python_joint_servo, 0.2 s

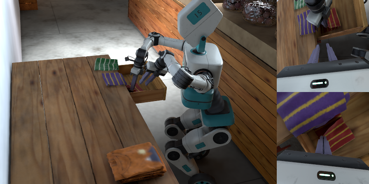R joints 91 23 -88 102 -98 87 -83, 464 -33 732, 18 7 -98, -28 -95 -12, 2. L joints 136 50 -108 138 -84 65 16, 387 110 870, 47 -25 -85, -86 -35 -37, 31. Torso joints 142. Base. Camera 375 1807 1864, 2 -85 -53, -100 -6 6
right.servo_j([1.587, 0.396, -1.528, 1.782, -1.710, 1.512, -1.454])
right.gripper.move(0.002)
left.servo_j([2.381, 0.875, -1.881, 2.404, -1.471, 1.128, 0.280])
left.gripper.move(0.031)
torso.move(0.142)
base.move(0.000, 0.000, 0.000)

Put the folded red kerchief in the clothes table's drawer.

right.servo_j([1.567, 0.386, -1.549, 1.796, -1.794, 1.458, -1.421])
right.gripper.move(0.003)
